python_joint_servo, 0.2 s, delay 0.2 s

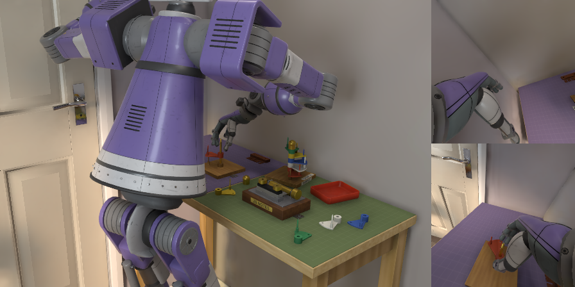R joints 79 17 -92 80 96 -42 -11, 405 114 893, -35 15 -93, 38 93 0, 46, tips 15 16 125, 24 77 125, 7 77 125, -10 40 66. L joints 35 79 6 114 75 -85 23, 423 399 1178, 0 0 -100, -100 0 0, 96, tips 15 12 123, 21 -106 124, 4 -106 125, -13 -107 122. Torso joints 507. Base. Camera -917 -731 1420, 79 52 -32, 55 -83 1
right.servo_j([1.376, 0.302, -1.600, 1.392, 1.672, -0.730, -0.184])
right.gripper.move(0.046)
right.move_thumb(0.015, 0.016, 0.125)
right.move_index(0.024, 0.077, 0.125)
right.move_middle(0.007, 0.077, 0.125)
right.move_ring(-0.010, 0.040, 0.066)
left.servo_j([0.612, 1.370, 0.104, 1.996, 1.315, -1.477, 0.397])
left.gripper.move(0.096)
left.move_thumb(0.015, 0.012, 0.123)
left.move_index(0.021, -0.106, 0.124)
left.move_middle(0.004, -0.106, 0.125)
left.move_ring(-0.013, -0.107, 0.122)
torso.move(0.507)
base.move(0.000, 0.000, 0.000)

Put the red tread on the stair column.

right.servo_j([1.350, 0.290, -1.599, 1.360, 1.671, -0.720, -0.213])
right.gripper.move(0.035)
right.move_thumb(0.015, 0.021, 0.125)
right.move_index(0.024, 0.071, 0.125)
right.move_middle(0.007, 0.071, 0.125)
